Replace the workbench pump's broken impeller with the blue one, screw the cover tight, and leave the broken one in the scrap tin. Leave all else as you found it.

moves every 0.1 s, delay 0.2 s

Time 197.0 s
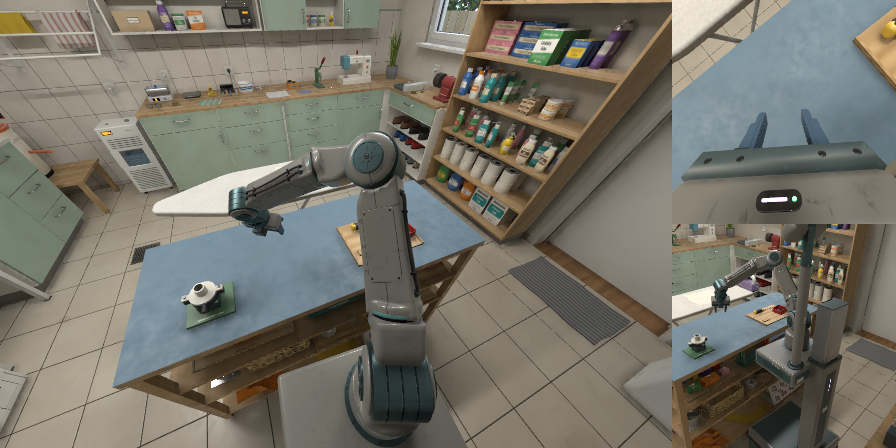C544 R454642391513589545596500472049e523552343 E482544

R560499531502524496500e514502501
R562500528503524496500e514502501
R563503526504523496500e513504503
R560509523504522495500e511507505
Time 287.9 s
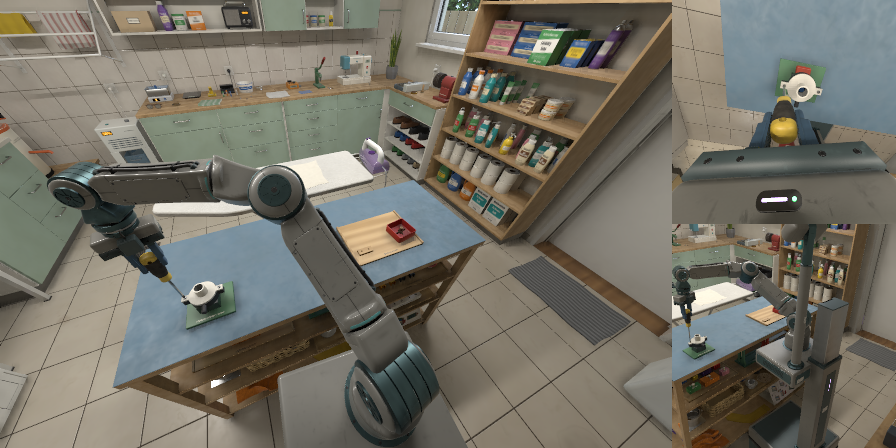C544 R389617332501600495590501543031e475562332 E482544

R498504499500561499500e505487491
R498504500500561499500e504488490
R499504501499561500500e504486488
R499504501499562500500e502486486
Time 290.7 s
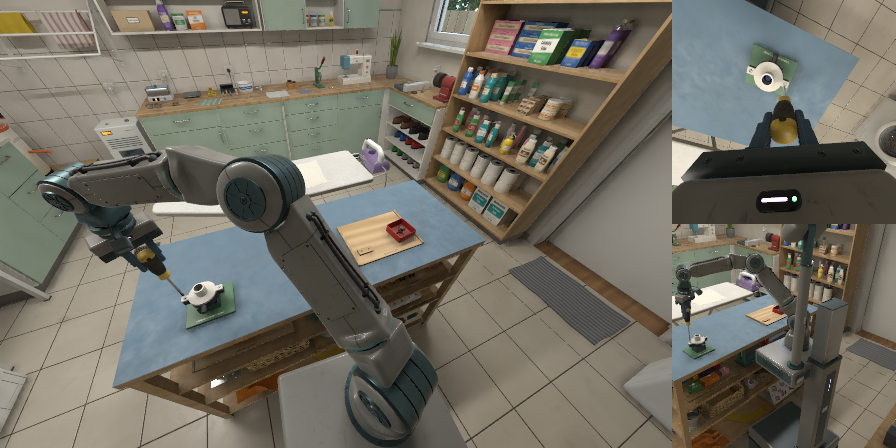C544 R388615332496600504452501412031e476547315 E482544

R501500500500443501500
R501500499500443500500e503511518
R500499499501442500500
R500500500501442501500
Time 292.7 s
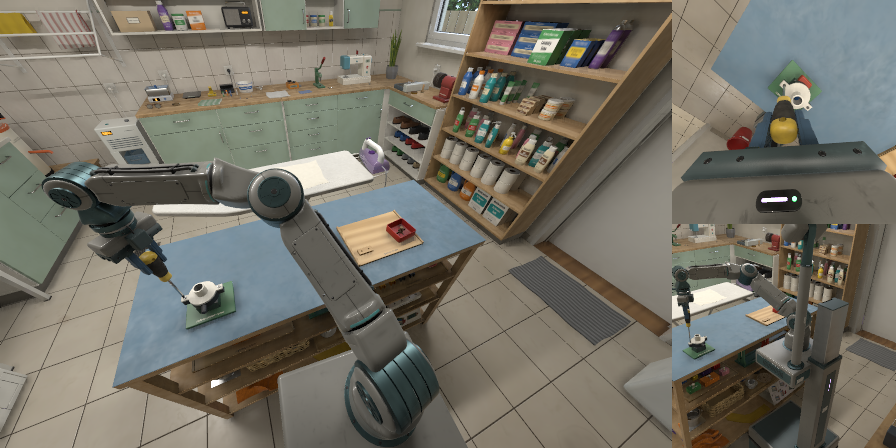C544 R389616332504600498533501594031e473566334 E482544

hold
R500504500500523499500
R499504499500546499500
R499503499500556499500e505491497
R499504499500557499500
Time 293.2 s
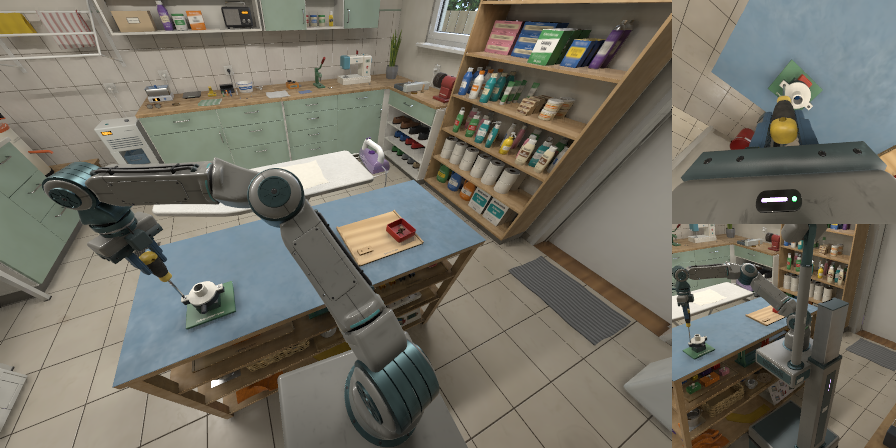C544 R389616332503600496553501585031e474564333 E482544

R499504500499557500500
R499505500499557500500
R498505500500557499500
R498505500500557499500e503489490
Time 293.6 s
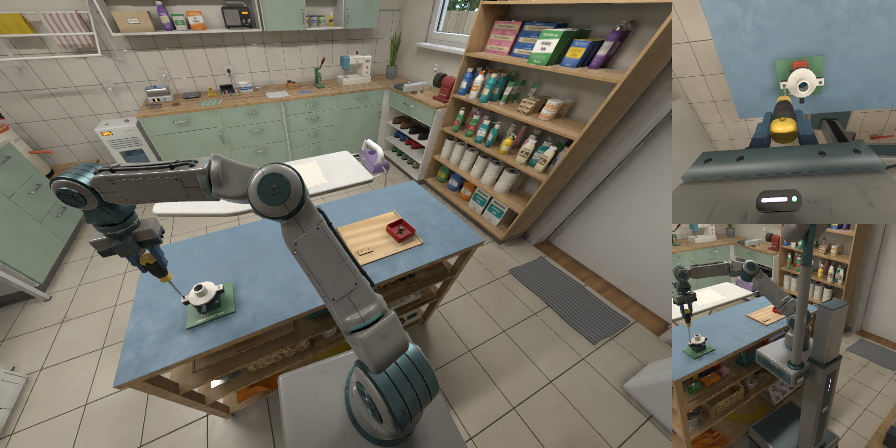C544 R389617332499600495598502518031e476559331 E482544

R498505500500557499500e503490490
R498505501499557500500e502489489
R498505501499557500500e501487487
R498505501500557499500e499488485
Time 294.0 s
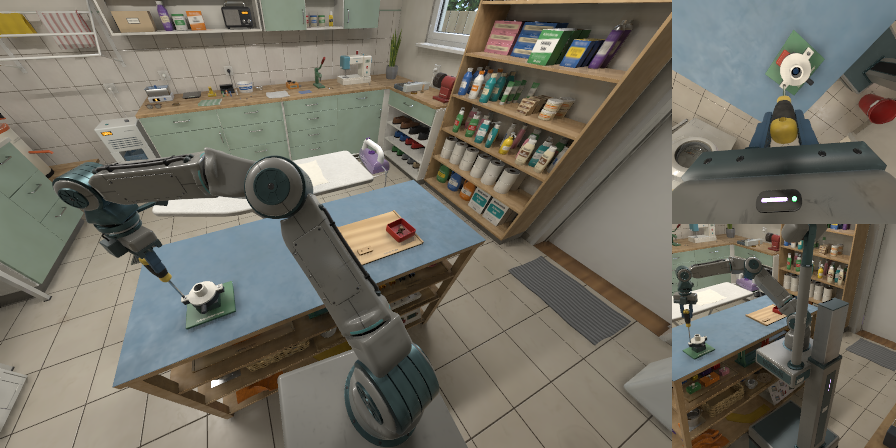C544 R388617332496600497579501439031e477554326 E482544

R499505501500557499500e498489485
R499505502500557500500e498491485
R500505502500557500500
R500505502500557500500
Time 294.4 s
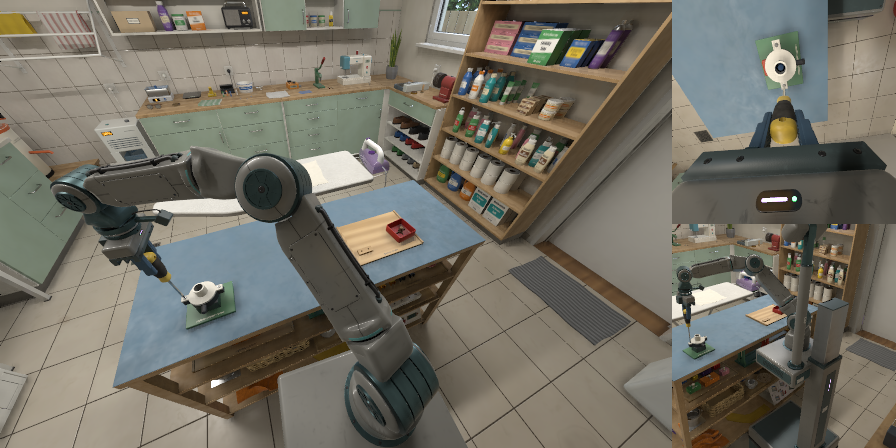C544 R388617332495600501509501400031e477549320 E482544

R500505501500558500500
R500505501500558499500
R500505501500557499500
R501506501500557500500
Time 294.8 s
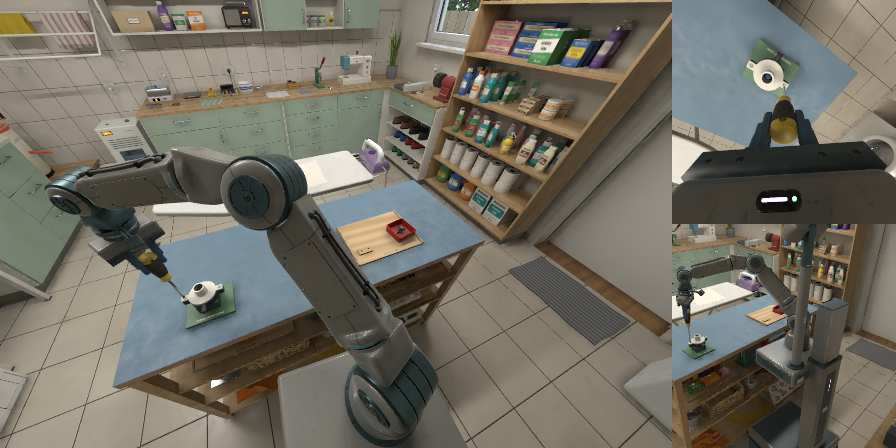C544 R388617332496600505432501427031e475546313 E482544

R502506501500558500500e493500491
R501506501500556500500
R500506501500544499500
R500506500500530499500
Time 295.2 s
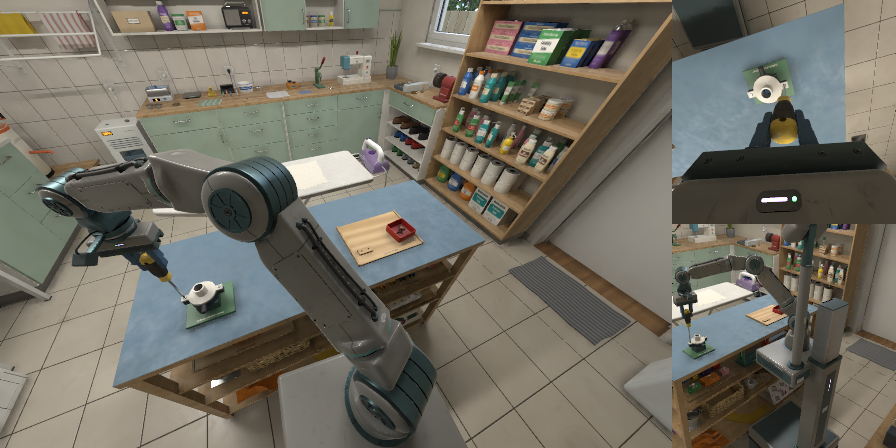C544 R389617333500600506400500499031e472546308 E482544

R500500500500497500500
R500500501
hold
hold
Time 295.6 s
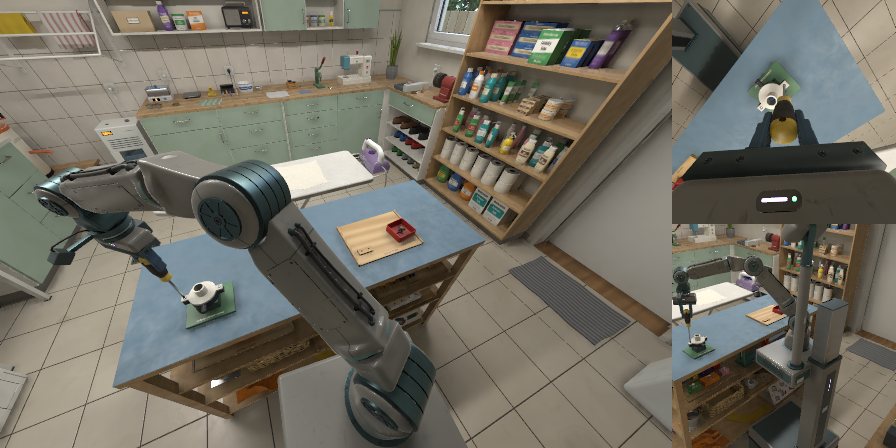C544 R389616332502600505402501519031e472546307 E482544

hold
R500499500
R500497500
R500492501
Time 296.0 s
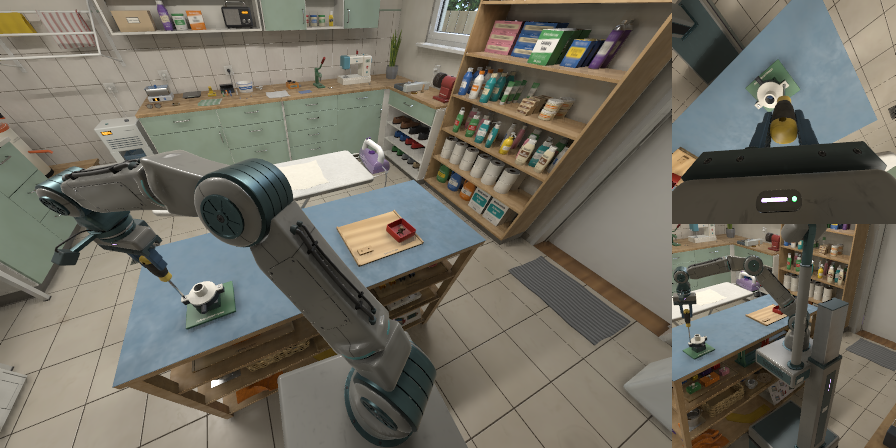C544 R389616333502600505402501519031e472546307 E482544

R501487503500498500500
R504483511500496499500
R506482521501493497500
R509486533501489496500
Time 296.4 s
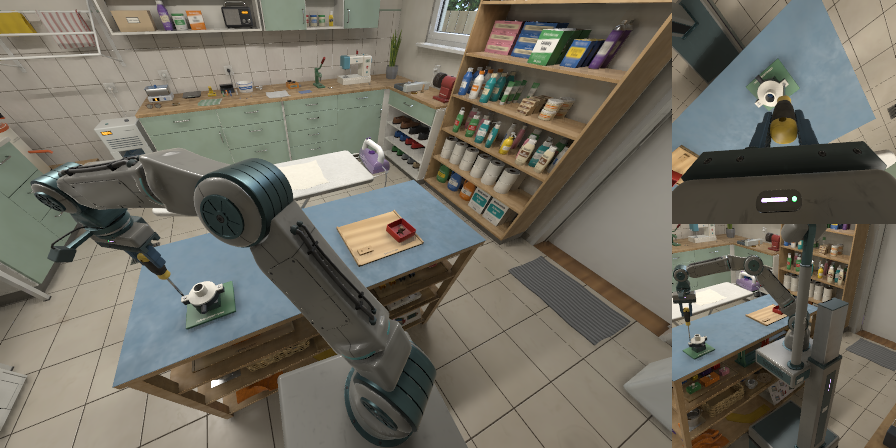C544 R389613334502600505401501517031e472546308 E482544

R511490542501486495500
R516494550501484493500
R518496552501483493500
R521499551500483493500
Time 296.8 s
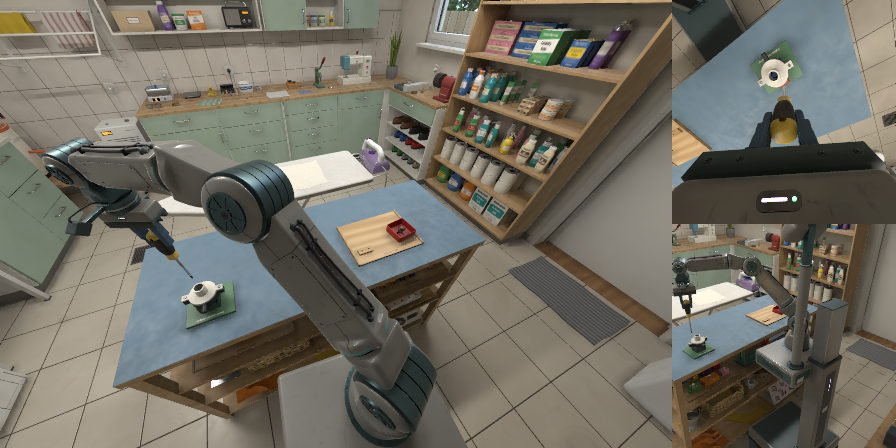C544 R393607348507599507400507500031e470551314 E482544

R523500549500483493500
R526501549500483492500
R528502548500482492500
R531503547499482492500
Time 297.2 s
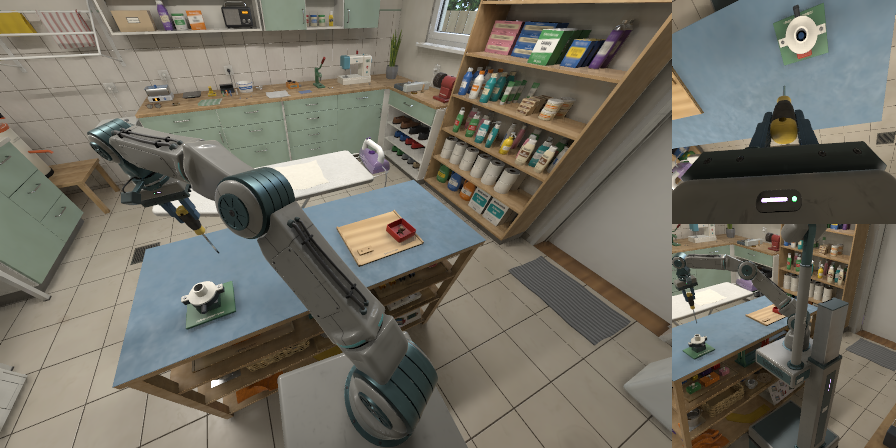C544 R403606370516598510405518474031e469559323 E482544

R534502545499483491500
R536503542498483491500
R537503539498483492500
R540502538498483492500
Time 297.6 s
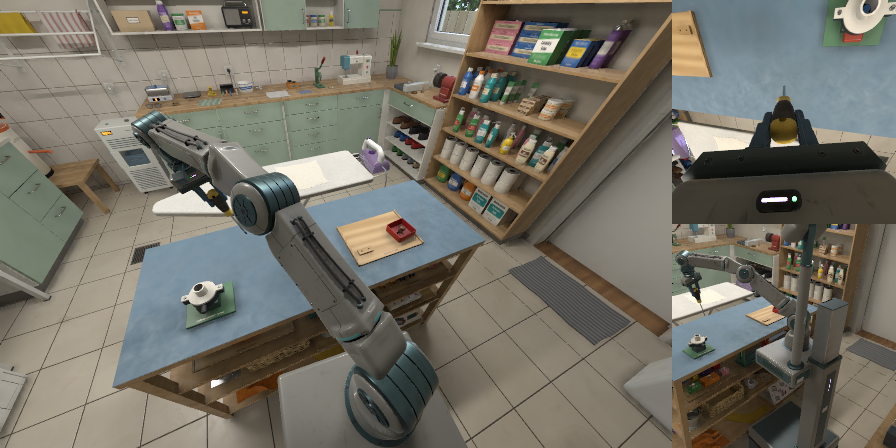C544 R416607390526596513418528451031e471565330 E482544

R542503537497483491500
R543504534496483491500
R544504531496484491500e523497513
R547503528496484491500
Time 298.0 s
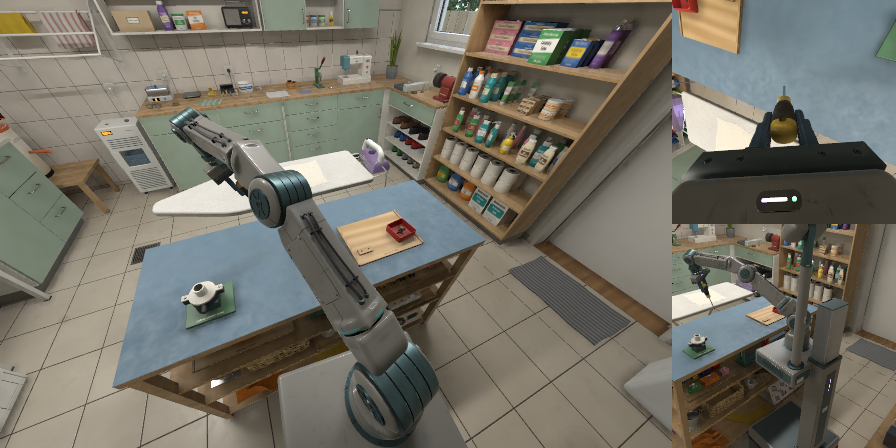C544 R434609406534593516437535431031e477566337 E482544

R549504527496484491500
R549504524496485491500
R550504521495486491500
R551504518495486491500
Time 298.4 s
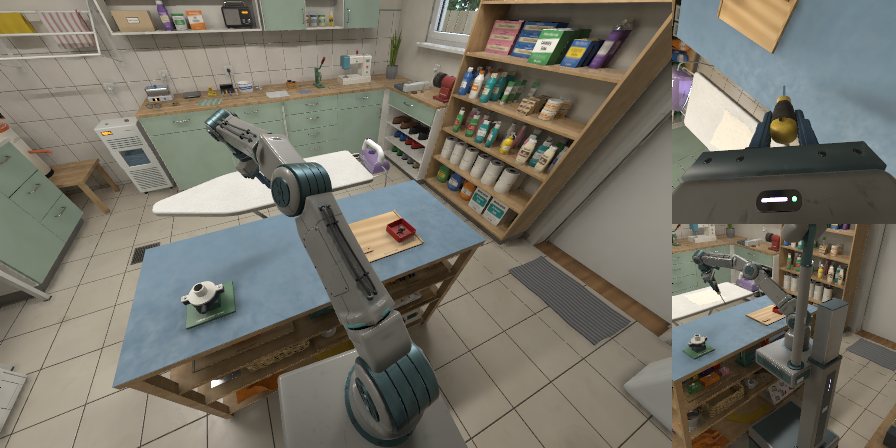C544 R454611418542589519460536416031e488562341 E482544

R552504516495485491500
R552504513494486491500
R552504511494487491500
R553505509494487491500e529488499
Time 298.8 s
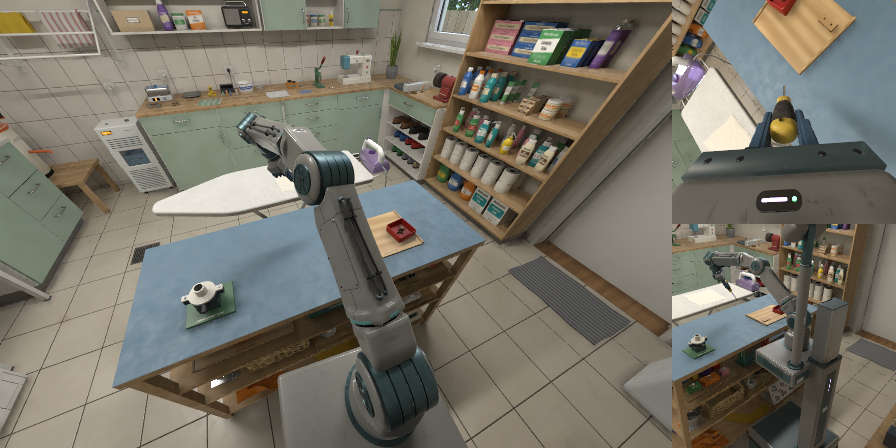C544 R476613425549584521484533407031e499556341 E482544

R555505506493487491500
R555507504493487491500
R553511502493488491500
R550516499494489491500
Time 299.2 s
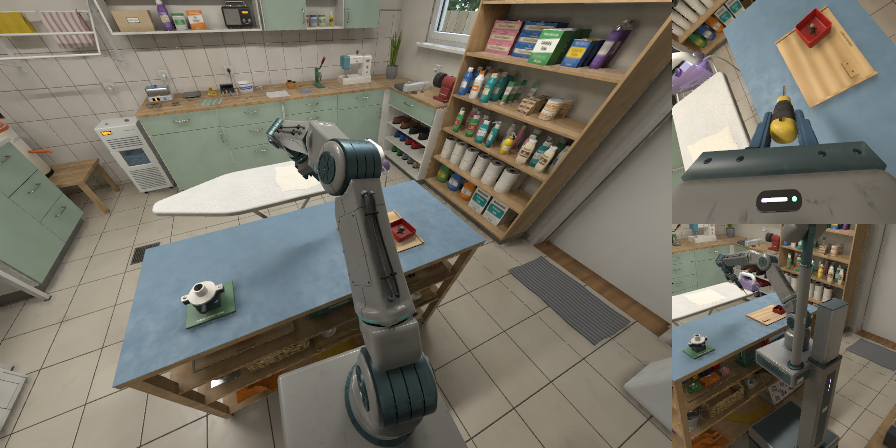C544 R499615429556580523507523403031e511551340 E482544

R547521498494490492500
R545526496494490492500
R543529495494491492500
R538529495494492493500
